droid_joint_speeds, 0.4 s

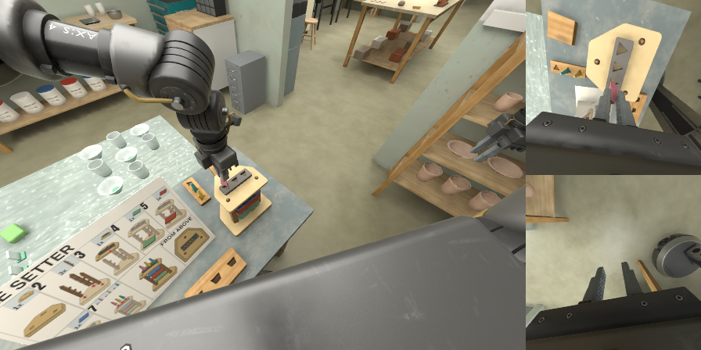R joints -36 113 -10 54 -57 44 15, 323 -820 234, 1 1 -100, -85 53 0, 30. L joints 115 2 -106 110 -68 18 -42, 431 17 268, 2 1 -100, -87 -49 -2, 12. Torso joints 805. Base. Camera 121 -19 671, 56 -15 -81, -25 -97 0

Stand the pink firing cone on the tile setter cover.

[-0.02, 0.00, 0.01, -0.01, 0.01, 0.01, 0.00, 0.73, -0.03, -0.01, -0.02, -0.01, 0.01, -0.03, 0.00, 0.92, 0.000, 0.000, 0.000, 0.000]
